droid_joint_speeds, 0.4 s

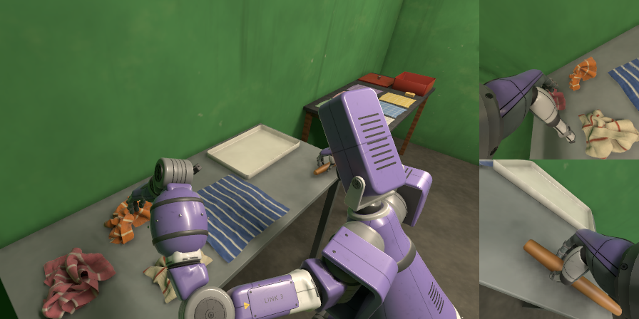R joints 24 55 34 94 61 -77 -11, 440 -551 874, 0 0 -100, 100 -8 0, 28, tips 16 24 124, 21 67 126, 4 67 125, -13 67 122. L joints 127 67 -63 98 73 -93 36, 544 364 1123, 0 0 -100, -98 -18 0, 96, tips 15 12 123, 21 -106 124, 4 -106 125, -13 -107 122. Torso joints 370. Base. Camera 5 653 1702, 53 -64 -56, -75 -66 5

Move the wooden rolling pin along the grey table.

[0.04, -0.01, -0.13, 0.26, -0.08, -0.06, 0.28, 0.86, -0.002, -0.001, 0.003, 0.000, 0.000, 0.000, 0.000, 0.000, 0.000, 0.000, 0.000, 0.000, 0.00, 0.00, 0.00, 0.00, 0.00, 0.00, 0.00, 0.00, 0.000, 0.000, 0.000, 0.000, 0.000, 0.000, 0.000, 0.000, 0.000, 0.000, 0.000, 0.000, 0.000, 0.000, 0.000, 0.000]
